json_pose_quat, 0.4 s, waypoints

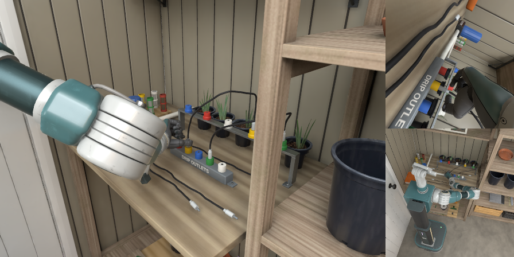R 607 -104 80, 95 -15 -27, 16 99 1, 11, tips 17 28 106, 17 65 108, 7 44 73, -10 40 64, -21 40 57. Base. Camera 113 -748 480, 57 71 -41, 78 -63 -2
{"arm": {"position": [0.607, -0.104, 0.080], "rotation": [0.603, 0.066, 0.794, -0.043], "gripper": 0.011, "thumb": [0.017, 0.028, 0.106], "index": [0.017, 0.065, 0.108], "middle": [0.007, 0.044, 0.073], "ring": [-0.010, 0.040, 0.064], "little": [-0.021, 0.040, 0.057]}, "base": [0.000, 0.000, 0.000]}

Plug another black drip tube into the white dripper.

{"arm": {"position": [0.559, -0.082, 0.105], "rotation": [0.519, 0.113, 0.845, -0.058], "gripper": 0.015, "thumb": [0.017, 0.026, 0.106], "index": [0.017, 0.068, 0.108], "middle": [0.007, 0.044, 0.074], "ring": [-0.010, 0.040, 0.066], "little": [-0.021, 0.040, 0.058]}}
